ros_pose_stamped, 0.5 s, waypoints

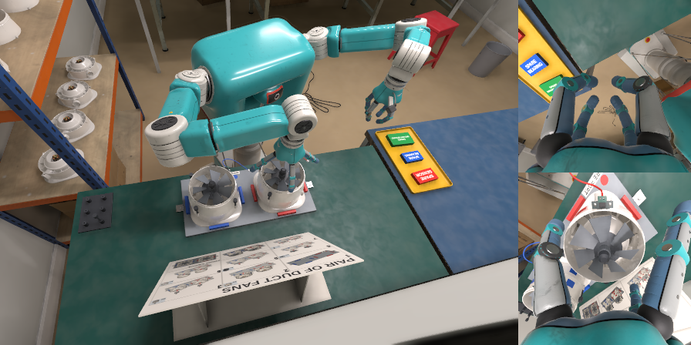R 445 -167 147, -1 1 -100, 92 -39 -1, 126, tips 0 -73 123, 96 0 109, 0 73 123, -96 0 108. L 453 196 180, 0 -1 -100, -6 -100 1, 31, tips 0 22 123, 22 0 123, 0 -22 123, -22 0 123. Base. Camera 724 -495 764, -41 35 -84, 56 83 6
right_pose: {position: {x: 0.4447, y: -0.1670, z: 0.1471}, orientation: {x: -0.832, y: -0.554, z: 0.000, w: 0.006}}
right_gripper: {position: 0.1261}
right_thumb: {thumb_x: 0.0000, thumb_y: -0.0726, thumb_z: 0.1231}
right_index: {index_x: 0.0961, index_y: 0.0000, index_z: 0.1087}
right_middle: {middle_x: 0.0000, middle_y: 0.0731, middle_z: 0.1233}
right_ring: {ring_x: -0.0964, ring_y: 0.0000, ring_z: 0.1083}
left_pose: {position: {x: 0.4525, y: 0.1958, z: 0.1798}, orientation: {x: 0.999, y: -0.031, z: 0.001, w: 0.004}}
left_gripper: {position: 0.0309}
left_thumb: {thumb_x: 0.0000, thumb_y: 0.0225, thumb_z: 0.1230}
left_index: {index_x: 0.0219, index_y: 0.0000, index_z: 0.1227}
left_middle: {middle_x: 0.0000, middle_y: -0.0218, middle_z: 0.1232}
left_ring: {ring_x: -0.0219, ring_y: 0.0000, ring_z: 0.1229}
base: {forward: 0.0000, left: 0.0000, turn_left: 0.000}

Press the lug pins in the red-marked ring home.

right_pose: {position: {x: 0.4578, y: -0.1845, z: 0.1589}, orientation: {x: -0.955, y: -0.289, z: 0.009, w: 0.065}}
right_gripper: {position: 0.0920}
right_thumb: {thumb_x: 0.0000, thumb_y: -0.0543, thumb_z: 0.1233}
right_index: {index_x: 0.0957, index_y: 0.0000, index_z: 0.1094}
right_middle: {middle_x: 0.0000, middle_y: 0.0496, middle_z: 0.1235}
right_ring: {ring_x: -0.0967, ring_y: 0.0000, ring_z: 0.1088}
left_pose: {position: {x: 0.4524, y: 0.1957, z: 0.1798}, orientation: {x: 0.999, y: -0.031, z: 0.001, w: 0.004}}
left_gripper: {position: 0.0311}
left_thumb: {thumb_x: 0.0000, thumb_y: 0.0227, thumb_z: 0.1222}
left_index: {index_x: 0.0227, index_y: 0.0000, index_z: 0.1225}
left_middle: {middle_x: 0.0000, middle_y: -0.0219, middle_z: 0.1226}
left_ring: {ring_x: -0.0220, ring_y: 0.0000, ring_z: 0.1226}
